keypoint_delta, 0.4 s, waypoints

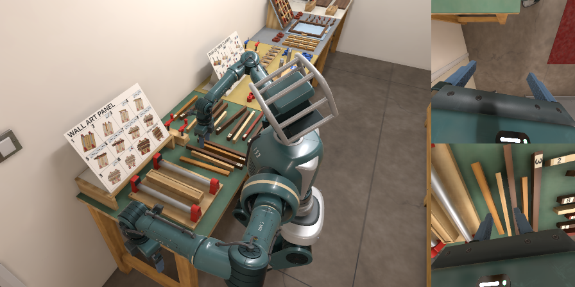R -47 931 1016, 0 100 0, 44 0 90, 46. L -200 830 402, 0 100 1, 75 0 -66, 110. Base. Camera 1059, 0 68 73, 100 -1 0

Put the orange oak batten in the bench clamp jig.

R500500500501500500500500501 L501499500499500501499500501 B523532520
